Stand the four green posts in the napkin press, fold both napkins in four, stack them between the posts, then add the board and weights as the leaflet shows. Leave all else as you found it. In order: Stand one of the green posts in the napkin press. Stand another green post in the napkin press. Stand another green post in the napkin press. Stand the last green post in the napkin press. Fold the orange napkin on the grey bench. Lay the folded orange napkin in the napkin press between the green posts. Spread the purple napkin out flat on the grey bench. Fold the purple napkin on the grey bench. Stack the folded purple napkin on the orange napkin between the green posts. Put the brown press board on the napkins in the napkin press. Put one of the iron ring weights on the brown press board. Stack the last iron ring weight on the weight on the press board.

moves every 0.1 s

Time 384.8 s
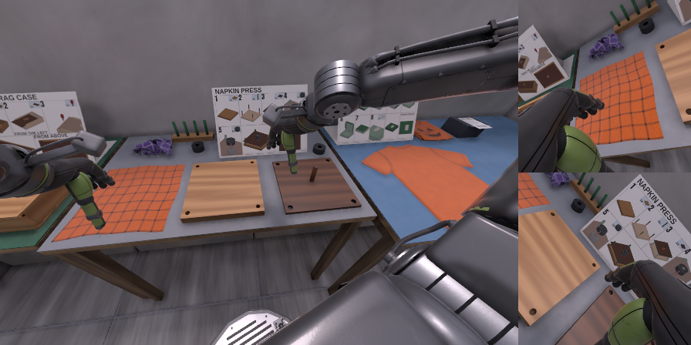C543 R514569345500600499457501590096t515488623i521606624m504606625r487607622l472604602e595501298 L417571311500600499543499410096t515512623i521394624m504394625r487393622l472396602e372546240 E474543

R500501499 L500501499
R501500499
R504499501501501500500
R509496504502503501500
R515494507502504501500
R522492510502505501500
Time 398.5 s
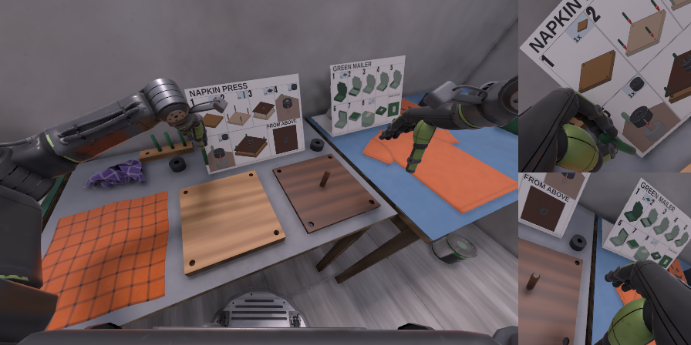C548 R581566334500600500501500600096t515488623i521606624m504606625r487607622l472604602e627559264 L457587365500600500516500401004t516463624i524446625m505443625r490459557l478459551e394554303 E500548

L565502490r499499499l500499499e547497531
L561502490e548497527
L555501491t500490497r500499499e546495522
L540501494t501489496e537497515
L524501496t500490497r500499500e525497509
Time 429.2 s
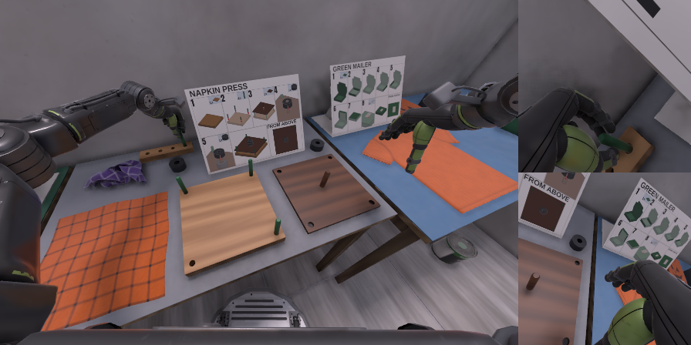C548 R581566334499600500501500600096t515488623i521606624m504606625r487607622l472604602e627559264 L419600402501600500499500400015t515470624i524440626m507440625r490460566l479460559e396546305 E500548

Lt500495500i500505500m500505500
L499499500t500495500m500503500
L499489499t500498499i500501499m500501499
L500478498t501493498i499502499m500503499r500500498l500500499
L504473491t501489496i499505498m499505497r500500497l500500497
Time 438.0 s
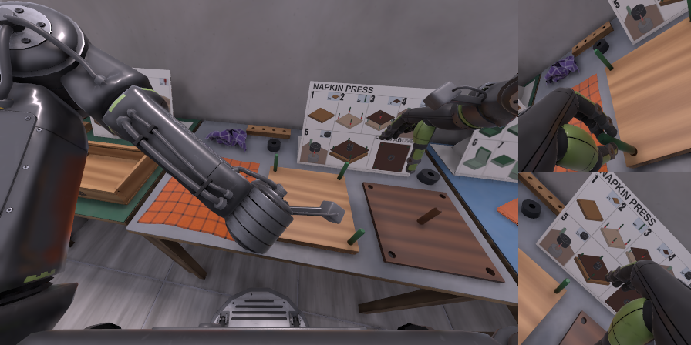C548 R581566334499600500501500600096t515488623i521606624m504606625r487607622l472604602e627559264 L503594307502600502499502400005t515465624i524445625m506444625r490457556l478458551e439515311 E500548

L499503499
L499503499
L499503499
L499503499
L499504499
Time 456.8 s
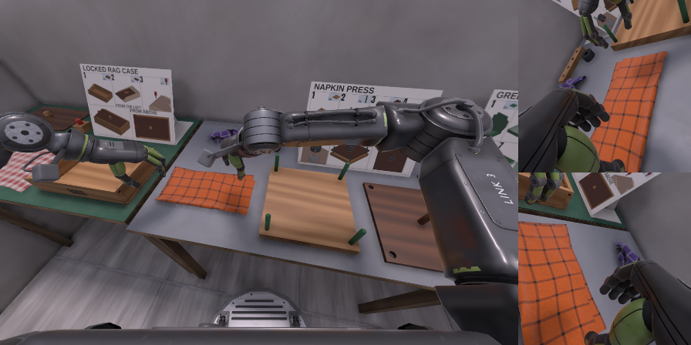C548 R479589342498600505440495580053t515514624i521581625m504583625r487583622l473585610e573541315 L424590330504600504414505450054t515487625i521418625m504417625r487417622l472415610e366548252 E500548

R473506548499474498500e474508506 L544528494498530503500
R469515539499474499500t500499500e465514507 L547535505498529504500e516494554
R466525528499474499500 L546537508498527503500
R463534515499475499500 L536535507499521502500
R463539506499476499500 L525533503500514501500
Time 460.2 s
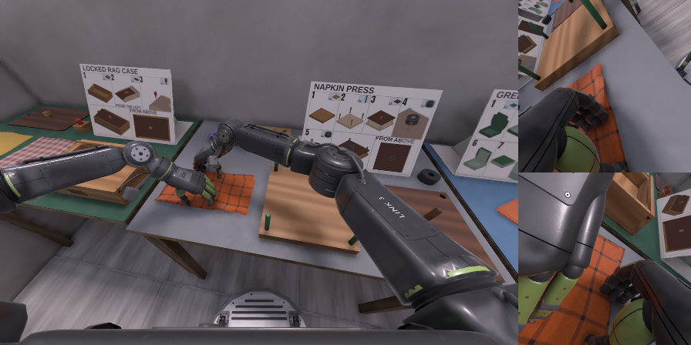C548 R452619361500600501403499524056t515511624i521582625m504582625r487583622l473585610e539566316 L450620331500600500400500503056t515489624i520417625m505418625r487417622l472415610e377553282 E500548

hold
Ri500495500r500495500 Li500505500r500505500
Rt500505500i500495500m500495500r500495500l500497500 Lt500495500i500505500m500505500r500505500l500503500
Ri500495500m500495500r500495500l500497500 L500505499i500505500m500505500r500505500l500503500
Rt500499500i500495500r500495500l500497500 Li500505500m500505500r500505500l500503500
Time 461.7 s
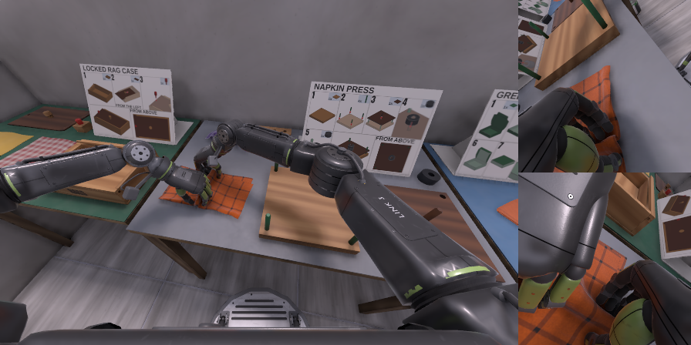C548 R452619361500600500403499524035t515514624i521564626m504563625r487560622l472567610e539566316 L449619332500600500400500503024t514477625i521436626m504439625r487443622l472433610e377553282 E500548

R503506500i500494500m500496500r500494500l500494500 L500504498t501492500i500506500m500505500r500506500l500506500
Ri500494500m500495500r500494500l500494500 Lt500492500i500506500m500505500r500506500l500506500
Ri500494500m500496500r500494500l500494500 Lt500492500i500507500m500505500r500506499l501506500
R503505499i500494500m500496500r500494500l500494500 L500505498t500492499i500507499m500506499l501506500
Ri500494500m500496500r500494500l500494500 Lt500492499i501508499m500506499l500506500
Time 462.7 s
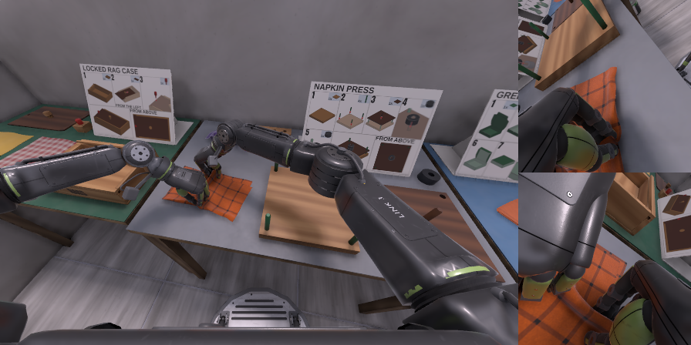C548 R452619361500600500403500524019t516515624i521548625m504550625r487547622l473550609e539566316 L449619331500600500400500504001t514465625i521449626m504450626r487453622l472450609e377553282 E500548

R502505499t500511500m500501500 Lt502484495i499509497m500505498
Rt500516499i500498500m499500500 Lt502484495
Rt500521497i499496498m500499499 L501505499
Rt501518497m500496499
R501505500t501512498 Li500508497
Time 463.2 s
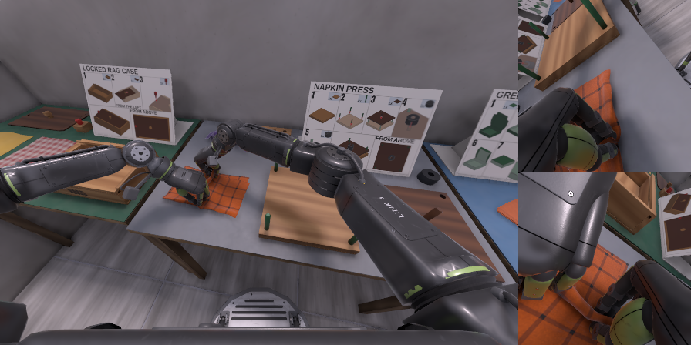C548 R452619361501600500403501524003t515528623i520544623m504547624r487547622l473548609e538565316 L449619332500600500400500504000t514465625i520449626m504450626r487453621l472451609e377553282 E500548

hold
Rm500498500
Rt501510498
hold
R501496499 L501496499
R502480498 L502480499
R503465498500500501500 L503465500
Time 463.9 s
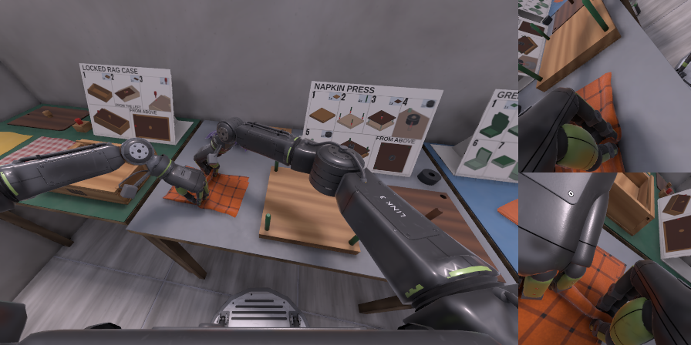C548 R452618361501600500403501524000t516530624i520546624m504546625r487547622l473548609e540564316 L450618331500600500400500504000t514464625i521450626m504449626r487453621l472451609e377552282 E500548

R504459496 L504460499500500501500
R504460496 L505460499e502483502
R504461497e502473502 L505461499e503483502
R507462497e504469502 L508463499e503485503
R513465496e511472502 L513466498e506487507
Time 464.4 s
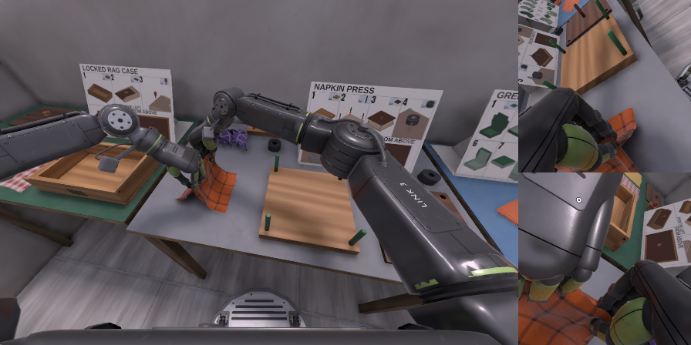C548 R454597360500600500403500524000t516531624i520546624m504546625r487547622l473548609e544551317 L451597332500600500400500503000t514464625i521450626m504449626r487453621l472451609e377544281 E500548

R521468495e519481502 L521469497500501501500
R531473493499501500500e527488502 L529473495
R539476492 L536476493500501500500
R544477492500501500500 L541478492499502499500
R546479491500501500500 L543479492
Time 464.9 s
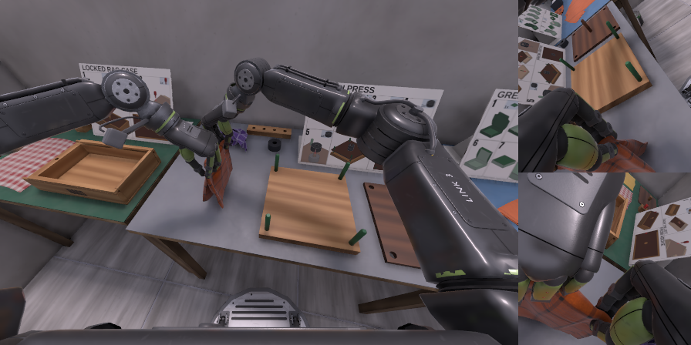C548 R471580357500600500403500526000t516531624i520546624m504546625r487547622l473548609e561544317 L468580329499600499400499506000t514464625i521450626m504449626r487453621l472451609e384537290 E500548

R546479490500501500500 L543479492500501500500e524481521
R544480490500501500500 L541480491e525480519
R541481491500501500500 L539482492500501499500e525482517
R534486493499501500500 L532486493500501499500
R523490496 L521491495
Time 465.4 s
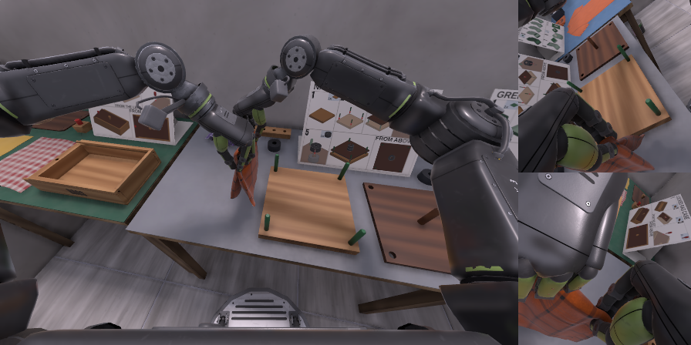C548 R493570353500600500404500528000t516531624i520546624m504546625r487547622l473548609e581541312 L488570325499600499400499508000t514464625i521450626m504449626r487453621l472451609e396528299 E500548

R512496497 L511495497
R504499498 L504499499
hold
hold
hold
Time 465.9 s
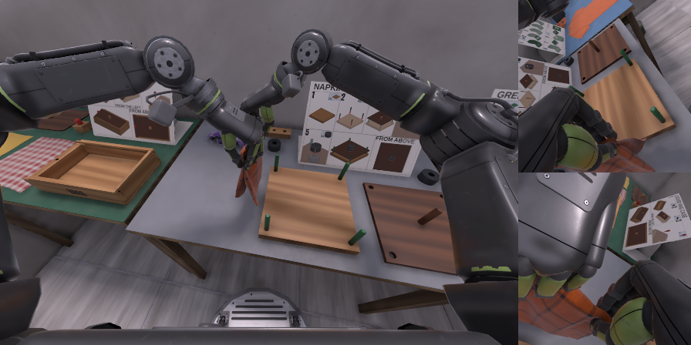C548 R496568352500600499404500528000t516531624i520546624m504546625r487547622l473548609e583540311 L491568325500600499400500508000t514464625i521450626m504449626r487453621l472451609e398527300 E500548

hold
hold
hold
hold
hold
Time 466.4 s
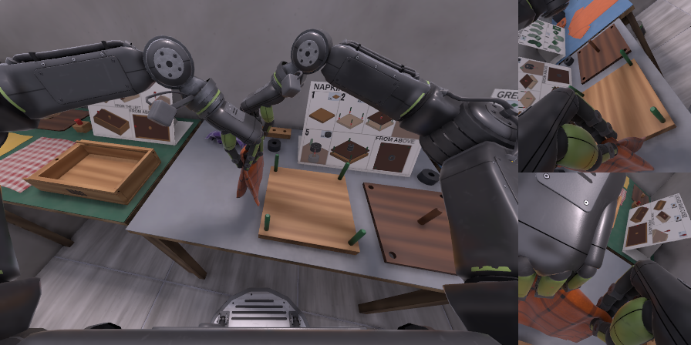C548 R496568352500600499404500528000t516531624i520546624m504546625r487547622l473548609e583540311 L491568325500600499400500508000t514464625i521450626m504449626r487453621l472451609e398527300 E500548

hold
hold
hold
hold
hold
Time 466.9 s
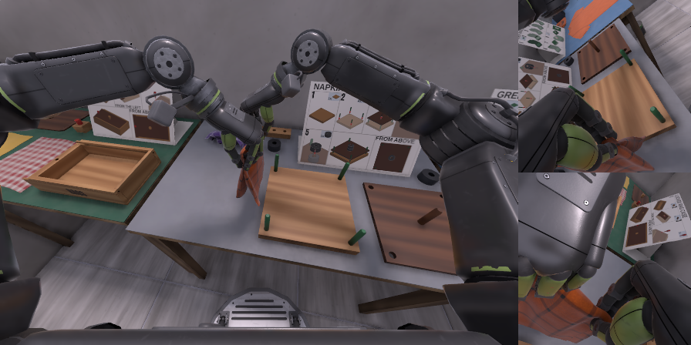C548 R496568352500600499404500528000t516531624i520546624m504546625r487547622l473548609e583540311 L491568325500600499400500508000t514464625i521450626m504449626r487453621l472451609e398527300 E500548

hold
hold
hold
hold
hold
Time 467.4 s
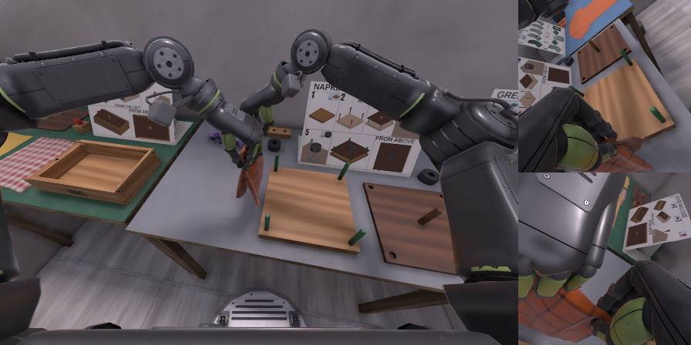C548 R496568352500600499404500528000t516531624i520546624m504546625r487547622l473548609e583540311 L491568325500600499400500508000t514464625i521450626m504449626r487453621l472451609e398527300 E500548

R507505498501500501500 L507505498501501501500
R516511496501500502500 L515511496501501502500
R528519494501501504500e530514487 L527520494501500504500
R536526492501501505500e539517480 L537526492501500505500
R541530491501500505500 L542529491502500505500
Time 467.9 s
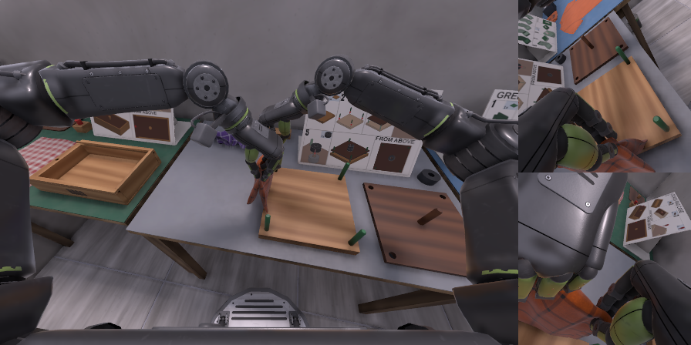C548 R508578350494600501404494529000t516531624i520546624m504546625r487547622l473548609e595546306 L503578322493600501401493509000t514464625i521450626m504449626r487453621l472451609e408526306 E500548

R542530491501500505500 L542529491502500504500e542495517
R541530491501500505500 L540530492501500504500e544497515
R540530491501500504500 L539530492501500504500e546498513
R539530492501500504500 L539530492501500504500e549503512
R538529492500500504500 L538529492501500504500e548505509
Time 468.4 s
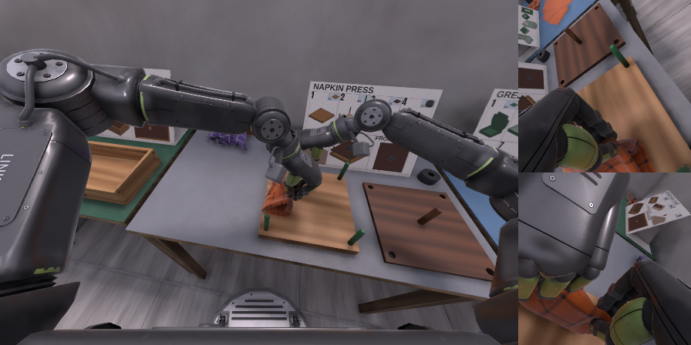C548 R527591346486599503405486528000t516531624i520546624m504546625r487547622l473548609e613557290 L522592319486599502401486509000t514464625i521450626m504449626r487453621l472451609e432525314 E500548

R536527493500500504500 L535527493501500504500
R532524493501500504500 L531524493502500504500
R528522494501500503500 L528521494502500503500
R525520494501500503500 L526520494501500503500e532518502
R525519495501500504500 L525519495501500504500e530528503
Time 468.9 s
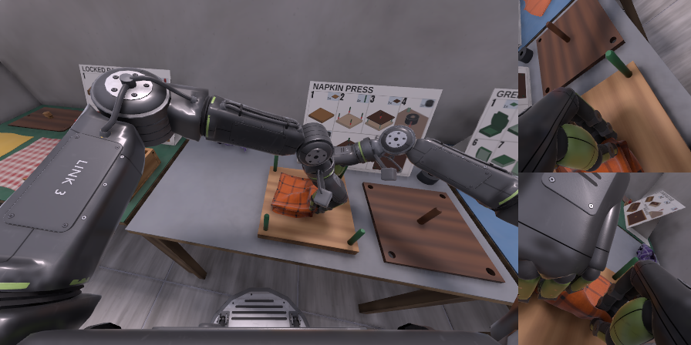C548 R545605342478597504407477528000t516531624i520546624m504546625r487547622l473548609e621563276 L540605315477597504403477508000t514465625i521450626m504449626r487453621l472451609e453531316 E500548

R524517495501500504500i500495498l499501501 L523518495501499504500i499507497l500499501e527531502
R517511496t500504499i501503501m500505501r499507501l498507502 L516511496t502492497i499500499m500498499r499493501l499493502e520521500
R509505497t500495501i501517503m500517502r499516501l497517502 L508505497t501506499i500483502m500487500r499486501l499482502e508513500
R504501498t499489501i500525502m500528503r500524500l500525500 L504501498t501515499i500479500m500482499r499478501l500475500e505509500
R504500499500500500500t499488501m500521501r500518500 L504500498t500519500i500481500m500480500r500479500l501482499e507506499
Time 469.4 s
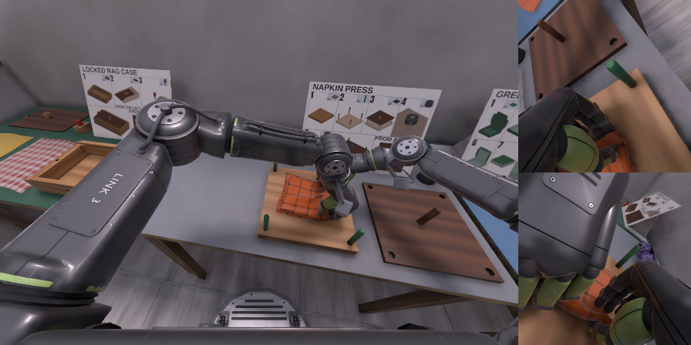C548 R552609341475597505408474528025t515525624i521564627m504566627r487566623l471569611e624564270 L547609314475597505404474507023t515472624i521434626m504436626r486436623l471431611e461542316 E500548

R505501498i500515499m500514498r501509499 L505501498t500513500i500488498m500487499r501486499l501492499e507507499
R505501498m500505498r501506499l501505499 L505500499t500505500i500495499r501493499l501495499e506510500
R504500498 L505501499e507507499
R504500498t500497500i500503500m500502500r500505500l501503499e502498497 L504500498t500503500i500496500m500496500r501495500l501493499e506507499
R506491497t500492500i500508500m500508500r500509500l501507500 L505491497t500508500i500492500m500492500r500492500l501492500e506508499
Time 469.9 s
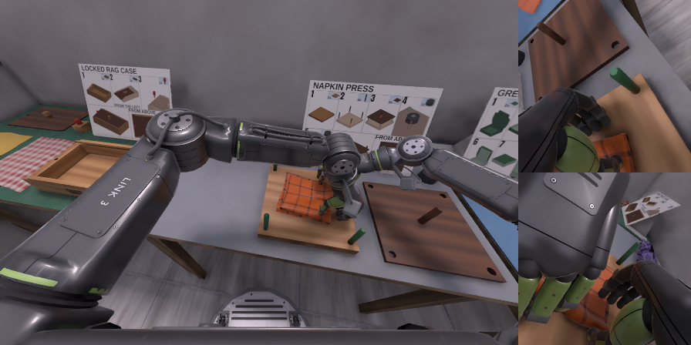C548 R555608341475597505408474528041t515519624i521575626m504575625r487575622l472577609e625563268 L550608313475597505404474507043t515482624i521424625m504424625r488424622l472421609e464546316 E500548

R507478498t500495500i500504500m500505500r500505500l500505500 L507478498t500505500i500495500m500495500r500495500l500494500e507500498
R505469497t500492500i500507500m500508500r500508500l500508500 L505469498t500507500i500493500m500493500r500493500l501496500e505493498
R502460497500500499500l500504500 L503461497500501499500l500496500e502484498
R498459499500500497500i500504500l500504500 L498460498500500497500t500504500e498479499
R494467500499500496500 L493467499499500497500e492483500
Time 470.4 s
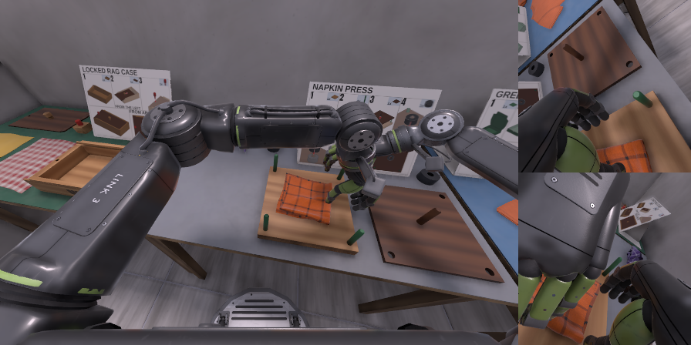C548 R557590340477597505407477528059t515510624i521584626m504584625r487584622l472587609e626558267 L552590313477597505403477507059t515490624i521416625m504416625r488415622l473413609e464542316 E500548

R493475501499500497500 L493475500499500497500e492486500
R494484500 L495485500e495488499
R497494499 L497494500e499493499
L499498499e501496499
hold
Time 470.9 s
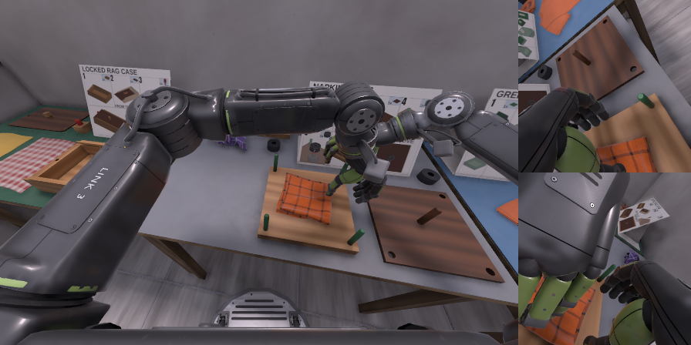C548 R556584341479598504406479528059t515510624i521584626m504584625r487584622l472587609e625556270 L551584313479598504403479508060t515491624i521416625m504416625r488415622l473413609e461537316 E500548

hold
hold
R499500499
R498500499 L498501499
R497499499
L498501499
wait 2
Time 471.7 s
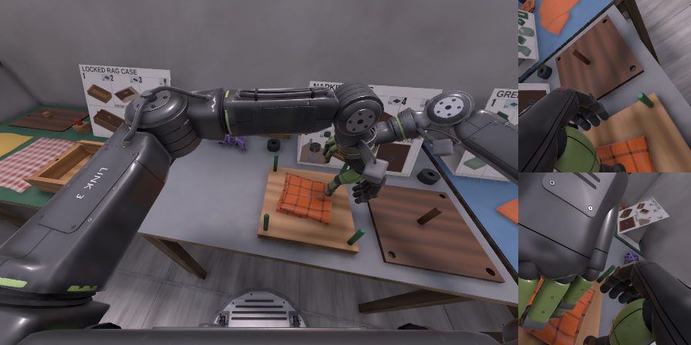C548 R555584341479598504407479528059t515510624i521584626m504584625r487584622l472587609e625556270 L550584313479598504403479508060t515491624i521416625m504416625r488415622l473413609e461537316 E500548

hold
R493497499498504502500t500506500i500490500m500495500r500495500l500490500 L489500502501497499500t500494500i500506500m500505500r500505500l500504500
R485492500494510506500 L476500505502492498500
R474485500490518510500i500495500m500495500r500495500l500497500 L458500510502485496500t500494500r500505500l500504500
R466480499488524514500t500504500i500498500m500495500r500495500l500498500 L445501514503480495500t500498500i500501500m501500500r500503500l500504500
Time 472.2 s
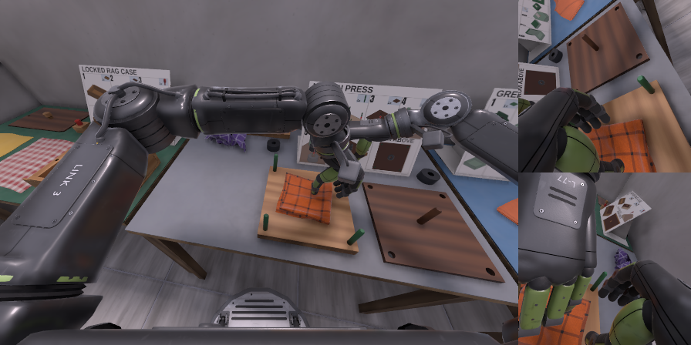C548 R547579341469595499417473548047t515515624i521576626m504579625r487579622l472579610e624555271 L538584317483598503402483492049t515485624i521421625m504420625r488420622l473418609e449536317 E500548

R462477498487527516500t500504500i500499500m500495500r500495500 L439501519503478495500t500494500i500503500m500501500l500503500e436492497
R463477498486528516500t500504500 L441501522503478495500t500499500i500501500
R465479498486527516500t500504500i500497500m500499500 L448501526503479495500t500495500i500503500m500502500r500501500
R467481498487525515500t501500500i500499500 L455501529503480496500t500502500i500499500m500502500
R469483498487524514500t500501500m500499500 L459501532502481497500
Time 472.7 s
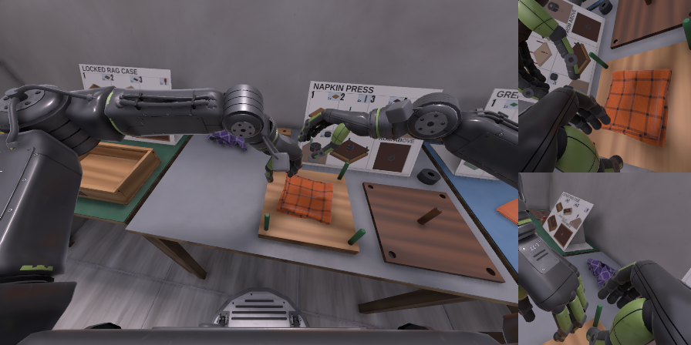C548 R528567340443582499458472586040t515519624i521573626m504575625r487575622l472577610e625552272 L511584331490599504412493454044t515482624i521423625m504422625r488422622l473420609e419535314 E500548

R469483498488523514500i500501500 L460501533502481496500i500499500
R468483498488523514500 L459501535503481496500e468501486
R467482497488524514500e483499529 L456501538503480496500
R469482497488523513500 L454500541504478495500
R477487498491517510500 L452501543504477495500
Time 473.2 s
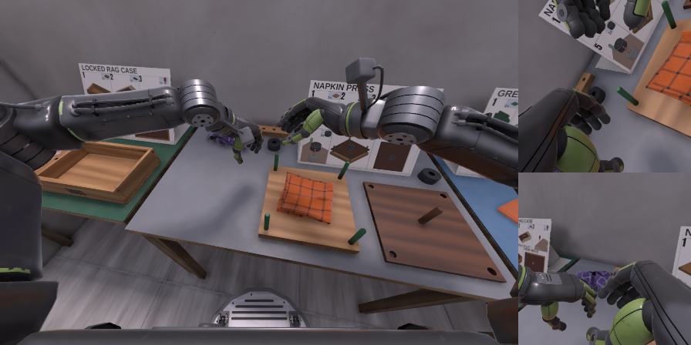C548 R513557340428569508498486599039t515520625i521574626m504574625r487575622l472577610e618550284 L491584350496600506432502427046t515484624i521422625m504423625r488422622l473420609e402537306 E500548

R485491499495511507500 L452500543504477495500
L452501542503477495500e483504489
R499499499499502501500 L454501541503478495500e487502491
L457501539503479496500e493503495
L463502534503482496500e496503497
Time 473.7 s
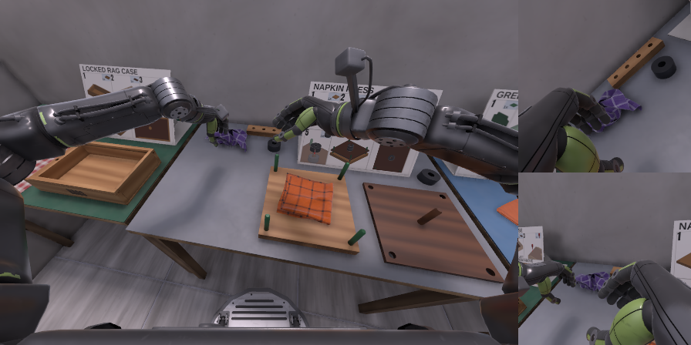C548 R509555340425565513510491599039t515520625i521574626m504574625r487575622l472577610e615549289 L464585375502599511472511405046t515484624i521422625m504423625r488422622l473420609e394541301 E500548

L473500524503487497500e497503498
L484500514502492499500e500500500
L493501505501496500500e500500500
hold
R500501499
hold
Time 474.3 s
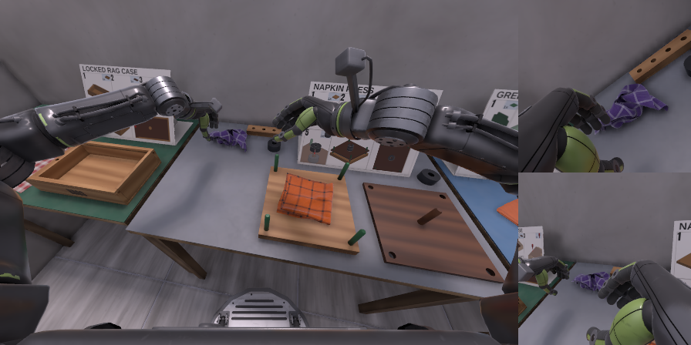C548 R509556340425565513509491599039t515520625i521574626m504574625r487575622l472577610e615550289 L458585381503599514482514403046t515484624i521422625m504423625r488422622l473420609e393542300 E500548

hold
hold
R500501499 L502500499
hold
hold
hold
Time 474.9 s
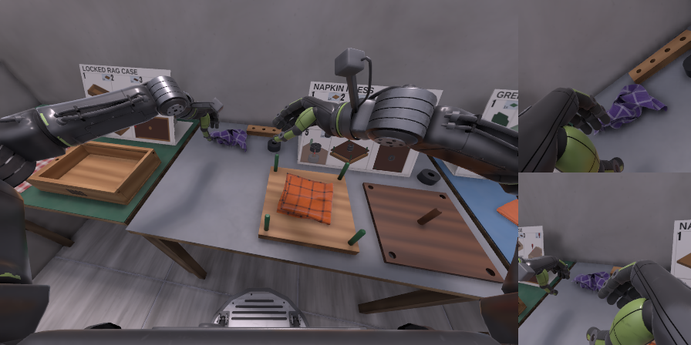C548 R509556340425565513509491599039t515520625i521574626m504574625r487575622l472577610e615550289 L459585381503599514482514403046t515484624i521422625m504423625r488422622l473420609e393542301 E500548

R500501499 B504504500
L500501498 B513513500
B525524500
R495503503 B533531500
B535533500
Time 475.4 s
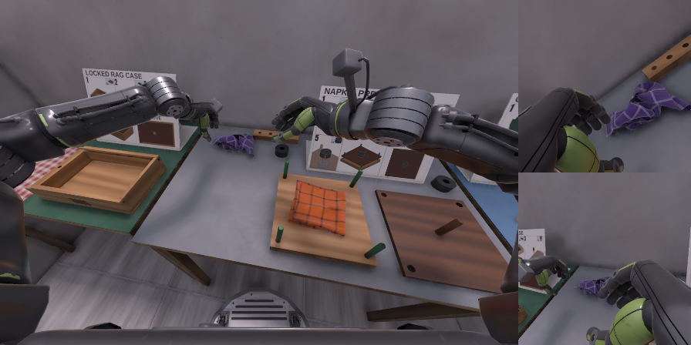C548 R509556340425564513509491599039t515520625i521574626m504574625r487575622l472577610e613550290 L458585381503599514482515403046t515484624i521422625m504423625r488422622l473420609e392543302 E500548

B530529500
B520520500
hold
hold
Rt500499500
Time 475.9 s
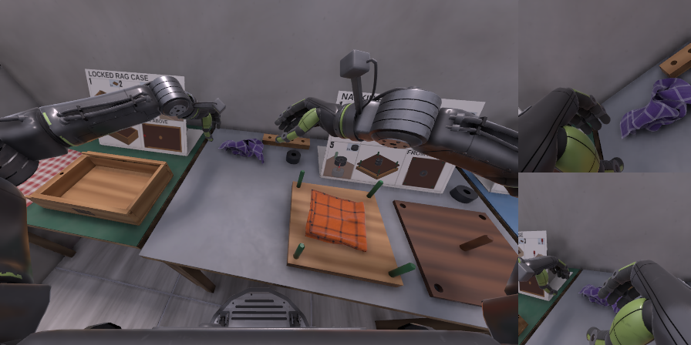C548 R511556340425564513510491599039t515520625i521574626m504574625r487575622l472577610e617550288 L460585381503599514482514403046t515484624i521422625m504423625r488422622l473420609e395542302 E500548

hold
hold
hold
hold
hold
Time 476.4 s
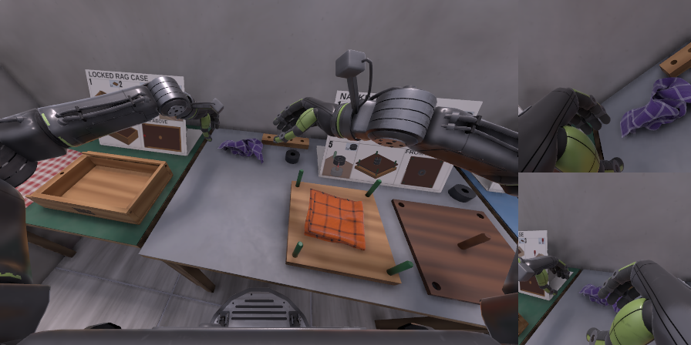C548 R510556340425565513509491599040t515519624i521574626m504574625r487575622l472577610e616550289 L459586381503599514482514403046t515484624i521422625m504423625r488422622l473420609e395543301 E500548

hold
hold
L500508508499499500500t500499500r500504500l500504500
L499517517497497500500t500495500i500502500m500501500
L498529530494495501500t500496500i500504500m500504500
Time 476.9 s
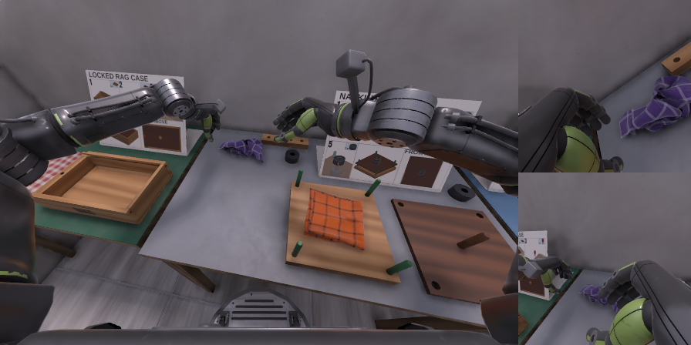C548 R510556340425565513509491599040t515519624i521574626m504574625r487575622l472577610e616550289 L459590386502599511485511402043t515481624i521423625m504423625r488425622l472424609e397544304 E500548

L498536539493494501500i500502500m500501500
L498541542493493501500i500503500m500503500
L498541539494493501500t500496500m500501500
L499538529496495501500t500501500i500499500m500499500
L500535518498497501500t500501500i500500501m500501500e522513508
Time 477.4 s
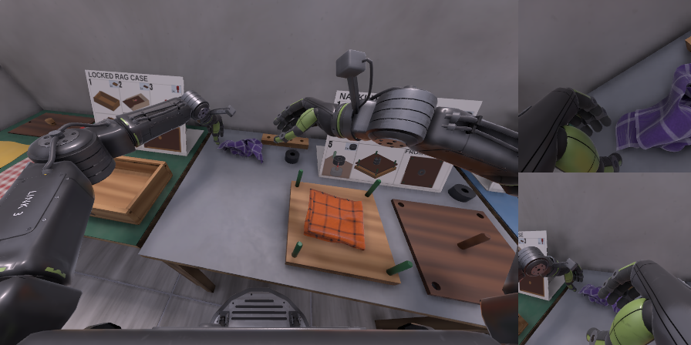C548 R510556340425565513509491599040t515519624i521574626m504574625r487575622l472577610e616550289 L458610403500600499495499400038t515479624i521426625m504425625r488426622l472424609e415553314 E500548

L500532509i500500501
L500527503i500501500
L500517501500500500500
hold
L501501500
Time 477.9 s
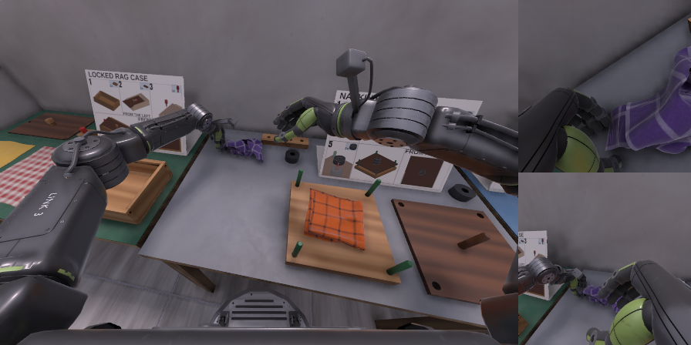C548 R510556340425565513509491599040t515519624i521574626m504574625r487575622l472577610e616550289 L458619405500600499495499400038t515480624i521427625m504427625r488426622l472424609e419558315 E500548

hold
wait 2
L501503501
L501504501
L501505500
L501504500
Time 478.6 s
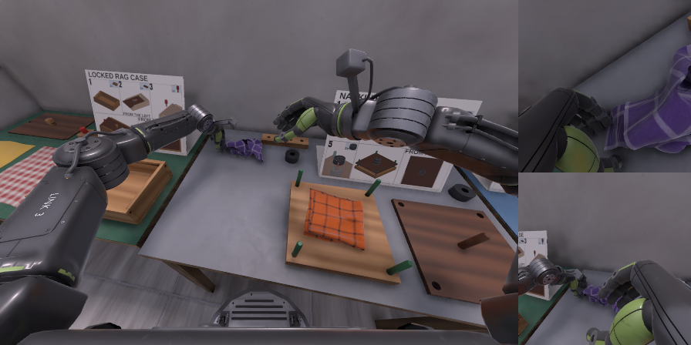C548 R510556340425565513509491599040t515519624i521574626m504574625r487575622l472577610e616550289 L458620404500600499495499400038t515480624i521427625m504427625r488426622l472424609e419558315 E500548

L501505500
hold
L500504500
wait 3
L501505500500500500500
L501506500501500500500i499500500
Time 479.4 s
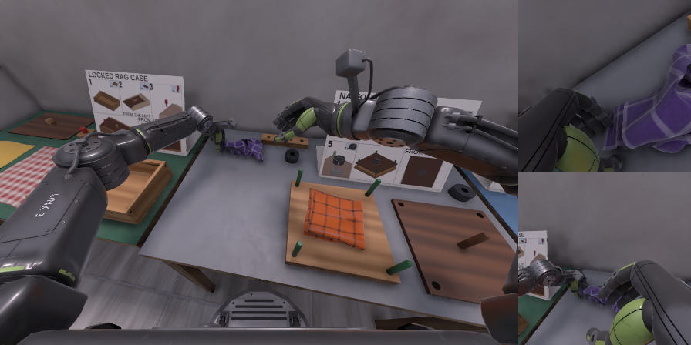C548 R510556340425565513509491599040t515519624i521574626m504574625r487575622l472577610e616550289 L458620405500600500495500400038t515480624i521427625m504427625r488426622l472424609e419559315 E500548

Lt500499500
hold
hold
Lt500495500i500504500m500504500r500505500l500504500
Li501504500
Li501505500m500504500r500505500l500504500
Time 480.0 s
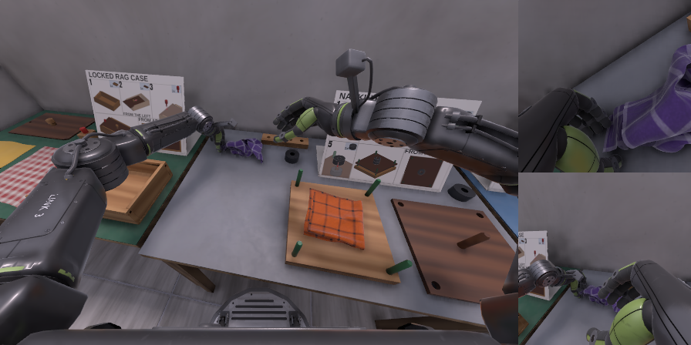C548 R510556340425565513509491599040t515519624i521574626m504574625r487575622l472577610e616550289 L458620405500600501495501400036t515480624i520428625m504429625r488428622l472426609e418559315 E500548

Lt500495500i500505500m500504500r500505500l500505500
L500505501t500494500i500504500m500504500r500505500l500505500
Li500505500m500504500r500505500l500505500
Lt500493499i500505500m500504500r500505500l500506500
L501506501t500493499i500505500m500504500r500505500l500506500
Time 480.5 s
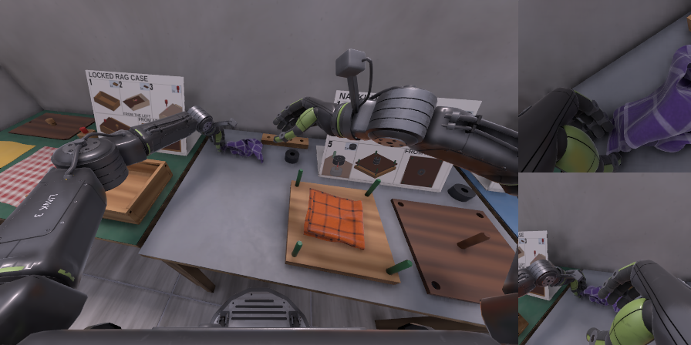C548 R510556340425565513509491599040t515519624i521574626m504574625r487575622l472577610e616550289 L457620405500600500495500400026t515477625i521436625m504435625r488437622l472434609e418559315 E500548

Li500505500m500505500r500505500l500506500
Lt500495500i500505500m500505500r500505500l500506500
Lt500495500i500505500m500505500r500505500l500506500
Lt500495500i500505500m500505500r500505500l500506500
Lt500494500i500505500m500505500r500506500l501506500
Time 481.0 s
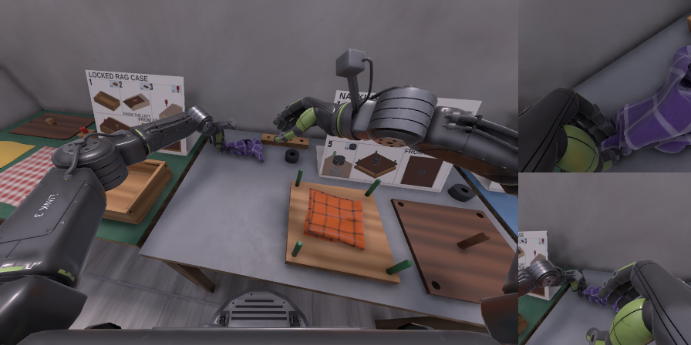C548 R510556340425565513509491599040t515519624i521574626m504574625r487575622l472577610e616550289 L458620405500600501495501400014t515472625i521442625m504442625r488444622l472443610e418559315 E500548

Lt500493500i500505500m500505500r500506500l501506500
Lt500493500i500506500m500505500r500506500l501506500
Lt500492499i500506499m500505500r500505500
Lt500491499i500506498m500505500
Lt500492499i500504499m500505500
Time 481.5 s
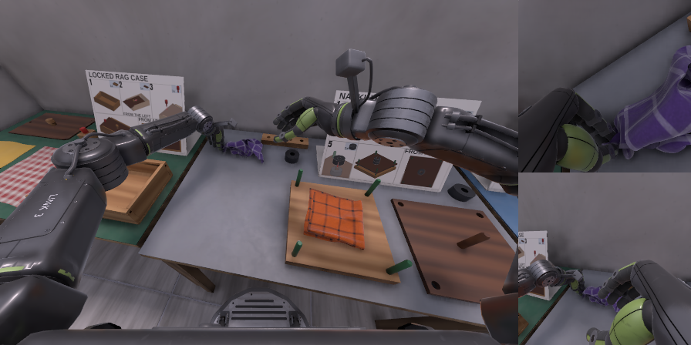C548 R510556340425565513509491599040t515519624i521574626m504574625r487575622l472577610e616550289 L458620405500600501495501400000t514465625i521451625m504450625r488452622l473451610e418559315 E500548

Lt501492500
Lt501491499
L501506501t501492498i499502499
Lt501488496i499505498m501504498
Lt502484494i499508497m501505497
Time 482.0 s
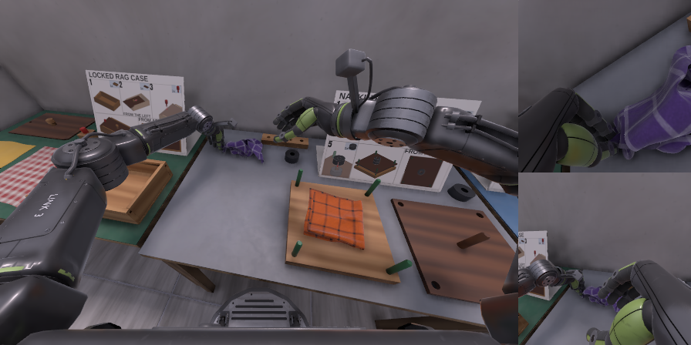C548 R510556340425565513509491599040t515519624i521574626m504574625r487575622l472577610e616550289 L458620405500600501495501400000t514463626i521450626m504452626r488453622l473451610e418559315 E500548

L501505501t502482494i499509497
hold
Lm500504498
hold
Lt502484495
hold
L501501499
